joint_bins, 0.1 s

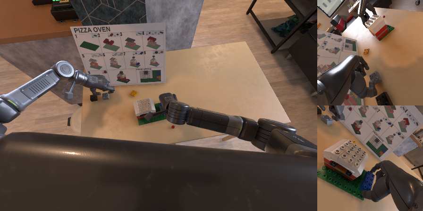R joints 32 25 -81 111 1 -75 67, 324 3 40, -1 1 -100, 95 32 0, 37, tips 16 13 124, 16 85 126, 6 45 62, -10 43 56, -22 42 51. L joints 22 57 -43 85 97 -56 -75, 381 319 32, 0 1 -100, -24 97 1, 21, tips 16 -22 106, 17 -72 107, 6 -44 74, -10 -40 66, -21 -39 60. Torso joints 346. Base. Head 5 66. Camera 54 7 693, 39 3 -92, 9 -100 0

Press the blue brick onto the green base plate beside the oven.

128 128 128 128 128 129 128 57 128 128 128 128 128 128 128 128 128 128 128 128 128 128 128 128 128 128 128 128 128 128 57 128 128 128 128 128 128 128 128 128 128 128 128 128 128 128 128 128 128 128 128 128
